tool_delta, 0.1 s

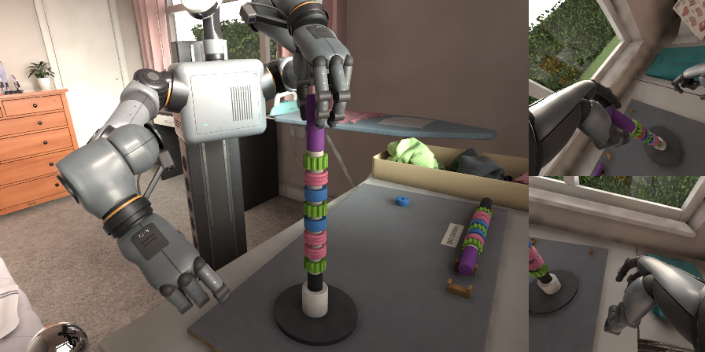R -101 317 405, 28 91 32, 60 9 -80, 30, tips 17 14 108, 27 78 109, 6 44 74, -13 40 67. L 74 94 527, -2 100 -2, -35 1 94, 47, tips 17 -14 123, 26 -78 125, 6 -78 125, -13 -40 64. Base. Camera 489, -2 34 94, 100 5 0

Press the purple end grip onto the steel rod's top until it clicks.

Rt500499500i500500500m500501500r500500500 L488500500500500500501t500501500i500499500m500499500r500500502 B500500500
